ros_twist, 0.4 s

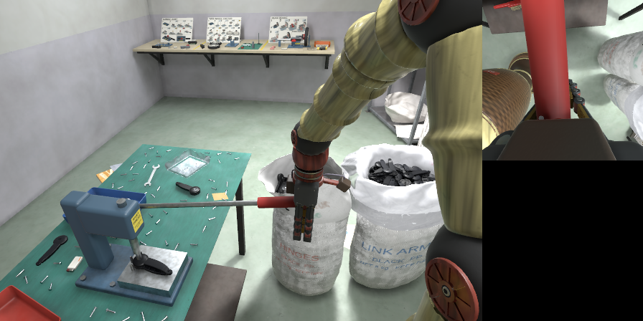R 322 -322 954, 0 -1 -100, 31 -95 1, 17. Base. Camera 124 233 1532, 48 -70 -53, -84 -55 -4

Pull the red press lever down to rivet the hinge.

twist: {linear: {x: -0.011, y: 0.009, z: -0.041}, angular: {x: 0.01, y: 0.02, z: 0.05}}
gripper: {position: 0.017}
cmd_vel: {linear: {x: 0.000, y: 0.000}, angular: {z: 0.000}}
